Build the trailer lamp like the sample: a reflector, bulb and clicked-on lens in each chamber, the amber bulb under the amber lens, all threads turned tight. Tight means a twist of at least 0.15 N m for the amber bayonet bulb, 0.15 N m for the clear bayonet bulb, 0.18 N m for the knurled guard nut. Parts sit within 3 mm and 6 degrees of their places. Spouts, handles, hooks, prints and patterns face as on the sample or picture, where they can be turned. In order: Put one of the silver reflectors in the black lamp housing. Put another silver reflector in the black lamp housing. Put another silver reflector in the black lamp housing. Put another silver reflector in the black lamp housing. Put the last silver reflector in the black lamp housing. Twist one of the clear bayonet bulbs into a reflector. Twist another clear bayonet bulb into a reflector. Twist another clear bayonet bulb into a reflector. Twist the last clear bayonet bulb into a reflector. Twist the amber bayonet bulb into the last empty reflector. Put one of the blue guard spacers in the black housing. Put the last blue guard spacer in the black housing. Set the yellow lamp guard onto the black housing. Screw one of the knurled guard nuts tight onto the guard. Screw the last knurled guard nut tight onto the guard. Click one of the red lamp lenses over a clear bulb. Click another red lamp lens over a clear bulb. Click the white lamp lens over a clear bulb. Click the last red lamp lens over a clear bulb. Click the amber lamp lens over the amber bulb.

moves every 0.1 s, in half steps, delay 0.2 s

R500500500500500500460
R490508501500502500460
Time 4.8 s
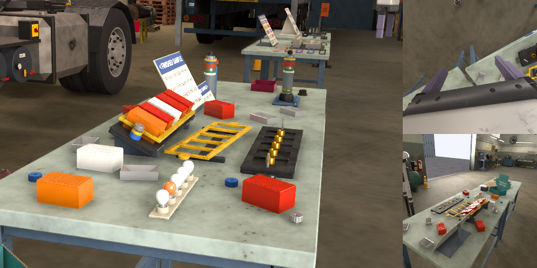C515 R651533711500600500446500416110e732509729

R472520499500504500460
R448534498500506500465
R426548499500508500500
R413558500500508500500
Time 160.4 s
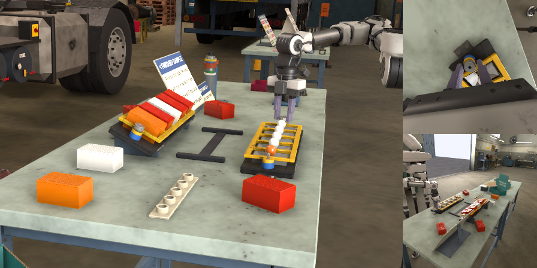C515 R566597666500600500579500439033e644528711

hold
R500500500500456500500
R500500500500414500500
R498500500500398500500
R500502500500398500500
R500502500502398500500e501524506
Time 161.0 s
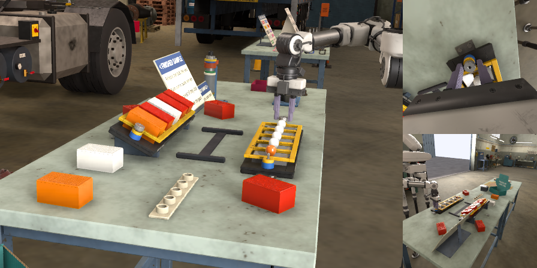C515 R566597667500600500594500467033e644530711

R500500500502396500500
R500500500500396500500
R500500500500398500500
R500500500500398500500
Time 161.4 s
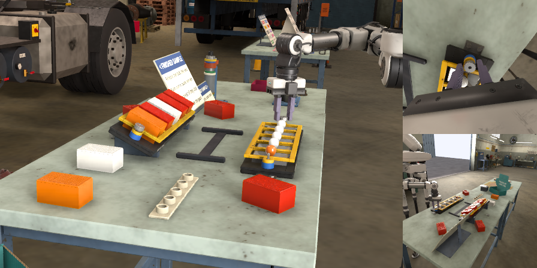C515 R566597666500600500591500542033e643534712

R500500500500396500500
R500500500500396500500
R500500500500398500500
R500500500500398500500
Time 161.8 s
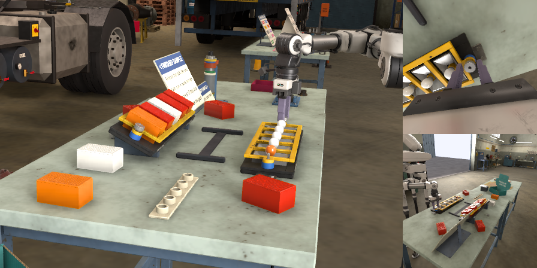C515 R566597667500600500544500590033e643537712

R500500500500396500500e498520502
R500500500500396502500
R500500500500398502500
R500500500502398500500
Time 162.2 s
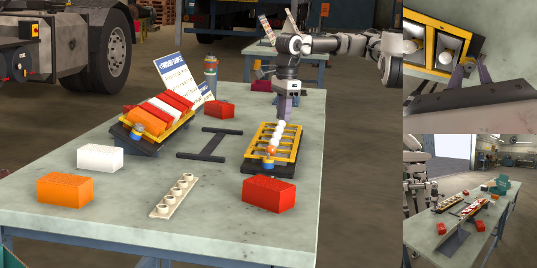C515 R565597667500600500469500595033e643541713

R500500500502396500500
R500500500500396500500
R500500500500398500500
R500500500500398500500
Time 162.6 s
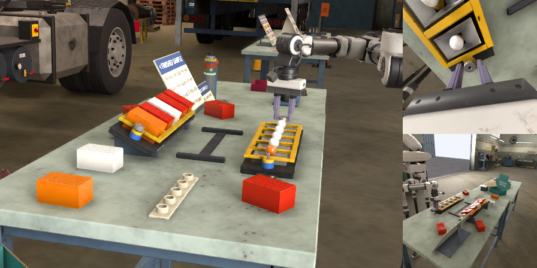C515 R565597666500600501407499537033e643543713

R500500500500398500500
R500500500500398500500e498516502
R500500500502396500500
R500500500502396500500
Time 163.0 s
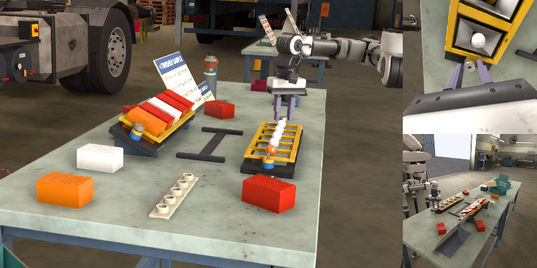C515 R565597666500600500404500471033e643546713

R500500500500404500500
R500500500500440500500
hold
hold
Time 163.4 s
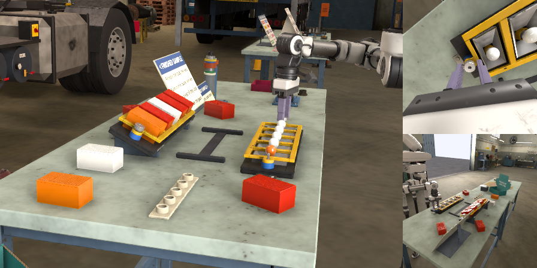C515 R565597666500600500459500409033e642548713

R500500500500500500487
hold
hold
hold
hold
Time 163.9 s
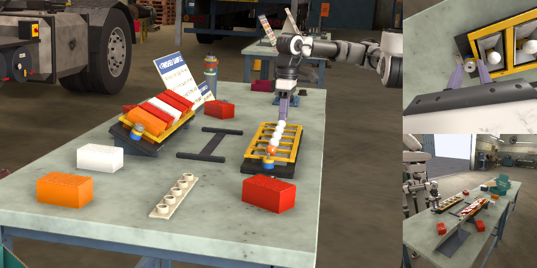C515 R566597666500600500468500405033e642548713

hold
R500500500500500500491
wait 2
R500500500500544500500
R500500500500586500500
R500500500500602500500e500494500
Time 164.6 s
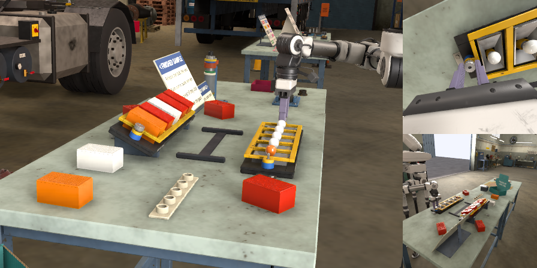C515 R566597666500600500467500405024e642548713

R500500500500602500500
R500500500498602500500
R500500500498604500500
R500500500500604500500e500490500
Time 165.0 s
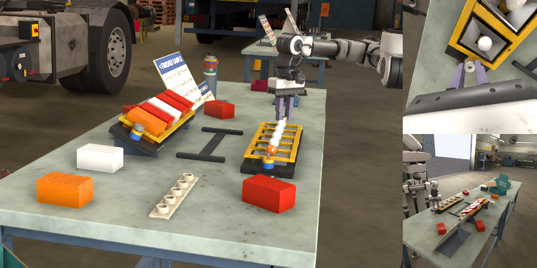C515 R566597666500600500410500457024e642546713

R500500500500602500500
R500500500498602500500
R500500500500604500500
R500500500500604500500e500496500
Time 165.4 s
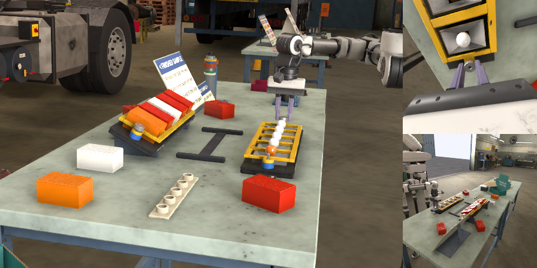C515 R566597666500600500405500532024e643544713

R500500500498602500500
R500500500498602500500
R500500500500604500500
R500500500500604500500
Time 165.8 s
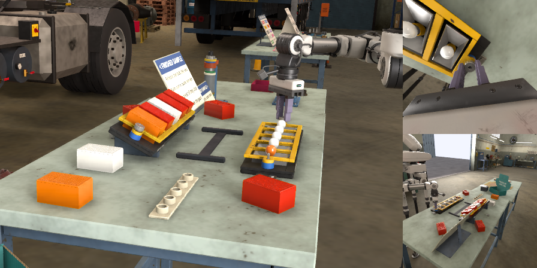C515 R566597666500600500455500589024e643542713

R500500500498604500500
R500500500498602500500e500490498
R500500500498602500500
R498500500498604500500
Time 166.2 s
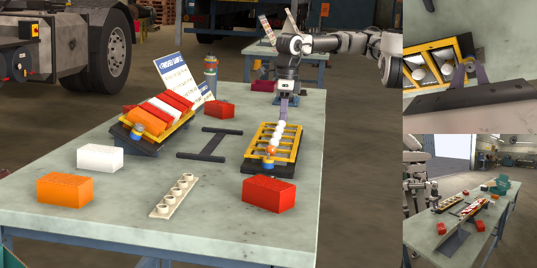C515 R566597667500600500531500595024e643538712

R498500500498604500500
R498500500500602500500e502492500
R500500500500602500500
R500500500500604500500
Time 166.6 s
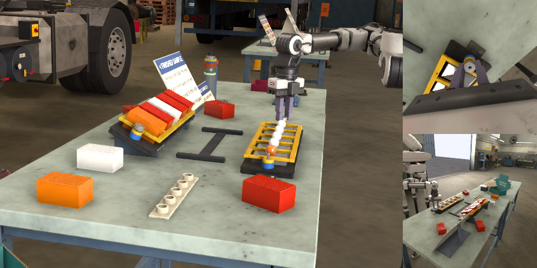C515 R566597666500600500583500555024e643535712

R500500500500604500500
R498500500500602500500
R498500500500596500510e500486498
R498500500500560500508
